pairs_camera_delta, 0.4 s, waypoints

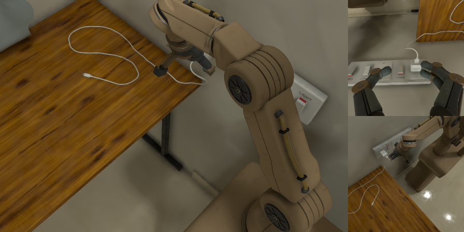R 49 -126 854, 25 23 94, -72 -61 34, 52, tips 0 -34 111, 10 32 111, -10 32 111. Camera 932, 4 -52 -85

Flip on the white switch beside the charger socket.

position x=-7 y=-2 z=-2 rotation rx=-0.4 ry=+0.0 rz=+0.1 grip=+1 thumb thumb_x=+0 thumb_y=+0 thumb_z=-1 index index_x=+0 index_y=+0 index_z=+0 middle middle_x=+0 middle_y=+0 middle_z=+0
